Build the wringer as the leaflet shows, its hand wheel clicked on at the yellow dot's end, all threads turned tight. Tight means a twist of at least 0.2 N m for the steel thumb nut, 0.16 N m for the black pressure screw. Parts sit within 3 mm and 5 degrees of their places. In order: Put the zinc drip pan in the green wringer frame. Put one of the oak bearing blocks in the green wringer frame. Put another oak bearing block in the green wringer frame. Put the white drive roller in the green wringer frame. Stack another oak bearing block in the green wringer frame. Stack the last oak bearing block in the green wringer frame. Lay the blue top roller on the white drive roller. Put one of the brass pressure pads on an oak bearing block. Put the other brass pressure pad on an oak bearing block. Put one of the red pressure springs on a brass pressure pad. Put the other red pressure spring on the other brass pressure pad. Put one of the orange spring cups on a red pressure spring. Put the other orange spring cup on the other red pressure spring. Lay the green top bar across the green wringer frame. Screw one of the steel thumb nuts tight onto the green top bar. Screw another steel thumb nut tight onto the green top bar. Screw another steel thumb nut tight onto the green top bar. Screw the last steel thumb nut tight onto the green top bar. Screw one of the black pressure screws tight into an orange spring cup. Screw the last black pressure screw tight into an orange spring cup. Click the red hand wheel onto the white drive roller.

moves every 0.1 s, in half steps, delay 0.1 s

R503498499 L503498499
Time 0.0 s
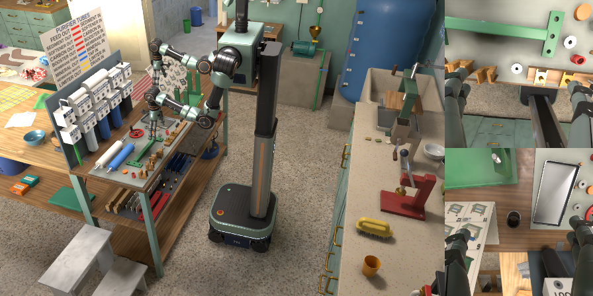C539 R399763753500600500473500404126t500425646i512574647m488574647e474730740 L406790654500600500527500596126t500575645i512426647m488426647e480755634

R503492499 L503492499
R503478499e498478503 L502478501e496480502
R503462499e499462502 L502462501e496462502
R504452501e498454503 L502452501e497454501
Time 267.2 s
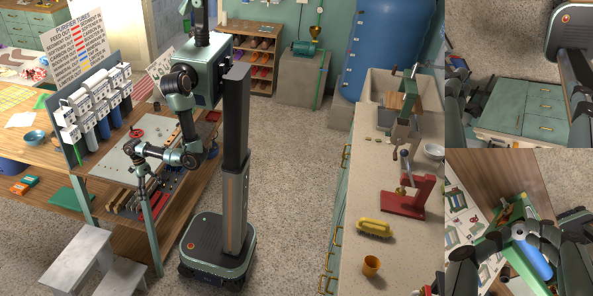C539 R454768810500600500575500433017t500482645i512516647m488516647e495701742 L412806552529592472538516591126t500575645i512426647m488426647e469744539

R502498497500484500500t500502499i500504500m500499499
R502494497500440500500m500500499
R501490496500400500500t500501498i500505499m500501499
R502486497500384500500t500500499i500502500
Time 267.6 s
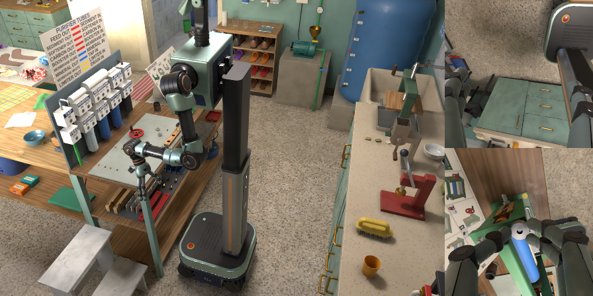C539 R454767810500600500591500459018t500482645i512519647m488517646e496701742 L412806552529592472538516591126t500575645i512426647m488426647e469744539

R503488495500382500500m500502500
R502492494500384500500t500497501
R502494494500382500500m500502501
R501496496500386500500m500502501
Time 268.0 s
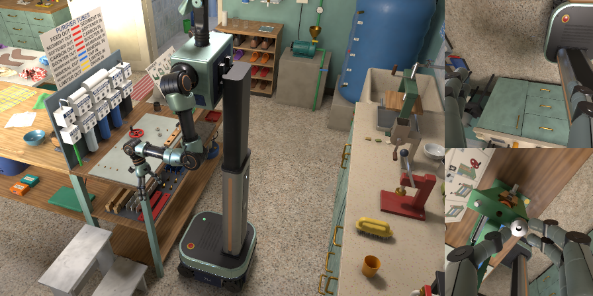C539 R455766809500600500590500543021t500481645i512520647m488518646e496700742 L412805552529592472538516591126t500575645i512426647m488426647e469744539

R502498497502386501500
R503498495502388501500
R505496496500388500500
R504496498500388500500
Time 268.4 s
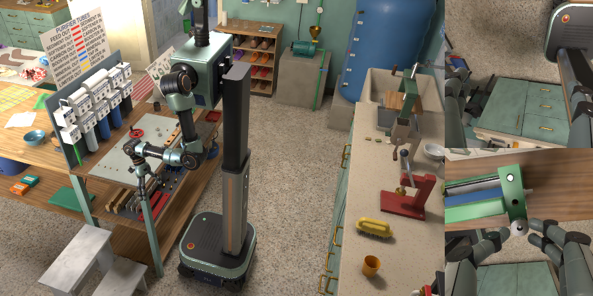C539 R455766809500600500526500596023t500480645i512520647m488520647e498700742 L412806552529592472538516591126t500575645i512426647m488426647e469744539

R502498497500386500500
R502498497500384500500
R504496498500388500500t500501500i500498500m500498500
R504496498500386500500t500504499i500497499m500496499
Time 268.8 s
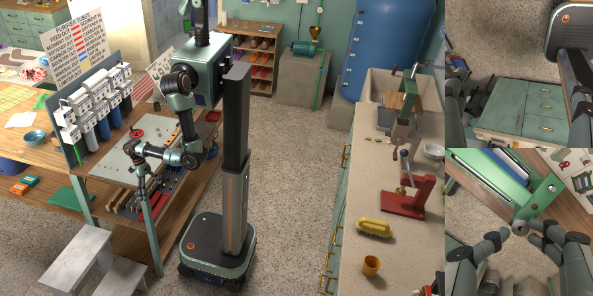C539 R455766809500600500445500583023t500480645i512520647m488520647e498700742 L412806552529592472538516591126t500575645i512426647m488426647e469744539

R504496498500386500500t500500501i500499500m500499500
R503496499500386500500t500505499i500496499m500495499
R503496499500386500500t500515494i500488496m500488496
R501498498500388500500t500505498i500497499m500497499
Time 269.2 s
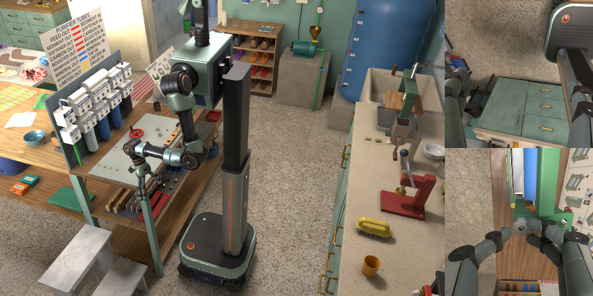C539 R456765810500600500401500513016t500483645i512517646m488516646e498700742 L412806552529592472538516591126t500575645i512426647m488426647e469744539

R501498498500386500500t500497502i500501501m500502501
R500498500500384500500
R500498500502384501500
R499498497502386501500
